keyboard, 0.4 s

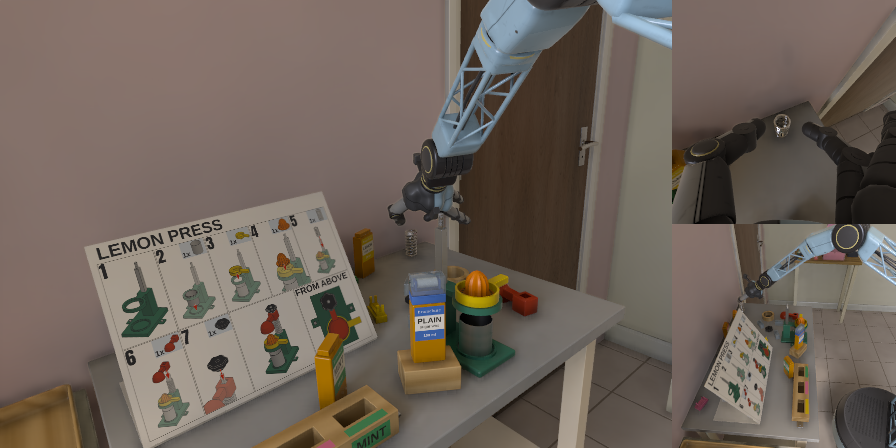R 179 339 1081, -11 67 73, 99 0 15, 49, tips 0 -37 176, 30 125 157, 0 35 178, -30 125 157. Base. Camera 456, -2 30 95, 100 8 0

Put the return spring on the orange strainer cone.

> a1 f1 w2
